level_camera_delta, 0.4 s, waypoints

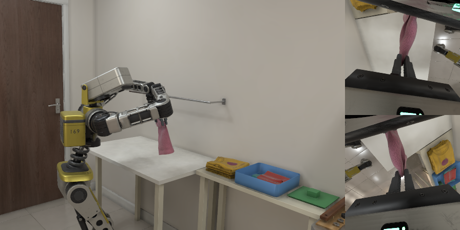R -36 338 1793, 23 97 11, 87 -25 42, 11. L -83 337 1885, 24 96 11, -87 26 -42, 8. Base. Camera 649, 1 16 99, 100 -4 0

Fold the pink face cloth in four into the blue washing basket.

R500500500500500500497 L500500500500500500498 B500500603
